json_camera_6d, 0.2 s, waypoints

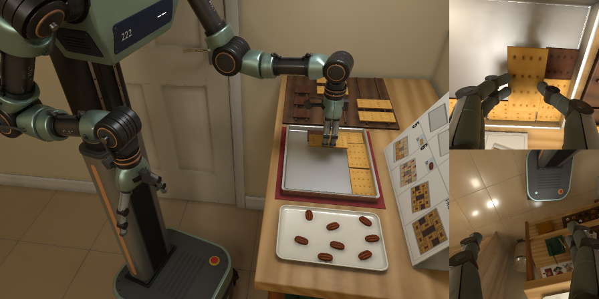R -199 140 857, 6 78 62, 44 -58 69, 126, tips 0 -75 146, 12 74 147, -12 74 147. L 320 -38 1097, 6 78 62, 18 -62 76, 39, tips 0 29 146, 12 -27 147, -12 -27 147. Base. Camera 728, -6 -78 -62
{"right": {"position": [-0.199, 0.140, 0.857], "rotation": [-0.896, -0.231, 0.379, 0.439, -0.581, 0.685], "gripper": 0.126, "thumb": [0.000, -0.075, 0.146], "index": [0.012, 0.074, 0.147], "middle": [-0.012, 0.074, 0.147]}, "left": {"position": [0.320, -0.038, 1.097], "rotation": [-0.982, -0.066, 0.175, 0.178, -0.622, 0.762], "gripper": 0.039, "thumb": [0.000, 0.029, 0.146], "index": [0.012, -0.027, 0.147], "middle": [-0.012, -0.027, 0.147]}, "base": [0.000, 0.000, 0.000]}

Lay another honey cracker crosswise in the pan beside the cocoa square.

{"right": {"position": [-0.198, 0.140, 0.857], "rotation": [-0.896, -0.232, 0.378, 0.439, -0.583, 0.684], "gripper": 0.126, "thumb": [0.000, -0.075, 0.146], "index": [0.012, 0.074, 0.147], "middle": [-0.012, 0.074, 0.147]}, "left": {"position": [0.320, -0.027, 1.108], "rotation": [-0.983, -0.058, 0.173, 0.171, -0.624, 0.762], "gripper": 0.024, "thumb": [0.000, 0.024, 0.144], "index": [0.012, -0.023, 0.146], "middle": [-0.012, -0.023, 0.146]}, "base": [0.000, 0.000, 0.000]}
